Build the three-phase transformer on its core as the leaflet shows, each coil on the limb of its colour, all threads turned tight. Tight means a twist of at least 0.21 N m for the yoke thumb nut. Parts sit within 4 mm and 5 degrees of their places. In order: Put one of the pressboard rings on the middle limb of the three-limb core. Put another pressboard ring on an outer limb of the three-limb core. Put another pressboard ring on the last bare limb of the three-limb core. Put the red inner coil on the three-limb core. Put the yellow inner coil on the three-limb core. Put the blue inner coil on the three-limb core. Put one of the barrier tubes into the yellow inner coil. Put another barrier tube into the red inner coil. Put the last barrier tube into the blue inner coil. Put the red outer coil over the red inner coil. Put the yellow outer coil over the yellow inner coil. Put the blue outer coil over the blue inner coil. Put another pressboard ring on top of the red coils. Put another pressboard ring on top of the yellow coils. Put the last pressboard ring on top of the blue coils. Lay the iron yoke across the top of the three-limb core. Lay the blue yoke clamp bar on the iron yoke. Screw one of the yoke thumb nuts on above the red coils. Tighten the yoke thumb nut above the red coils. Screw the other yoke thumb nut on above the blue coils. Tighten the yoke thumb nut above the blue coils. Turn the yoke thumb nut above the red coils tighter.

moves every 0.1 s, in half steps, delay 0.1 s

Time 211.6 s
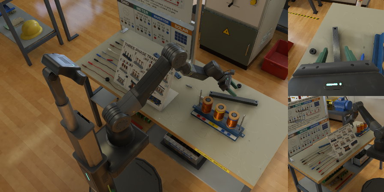C550 R626839529568570477468500405055e526739510

R501542499
R501556499499500499500
R501556499
R500548497
R499536499
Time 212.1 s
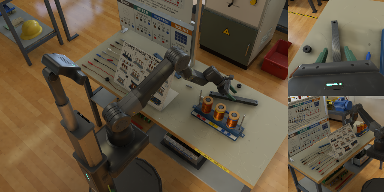C550 R627853529568570477468500405055e530748512

R499518499
hold
hold
R497498500500500500460
R497498500500500500460
R497498500500500500460
